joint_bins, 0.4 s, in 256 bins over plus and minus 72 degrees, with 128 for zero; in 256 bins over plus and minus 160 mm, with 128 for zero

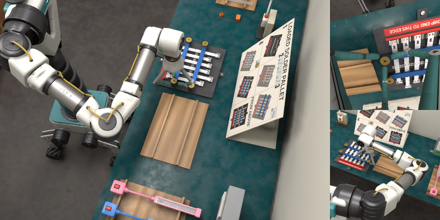R joints 77 31 -78 112 75 -98 39, 549 -44 12, 1 1 -100, 77 64 1, 35, tips 0 -23 167, 21 12 168, -21 12 168. Torso joints 283. Base. Camera 674 -793 1253, -10 45 -89, 99 15 -4

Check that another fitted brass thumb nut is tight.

135 112 125 116 132 128 96 51 128 128 128 128 128 128 128 128 128 129 128 128 128
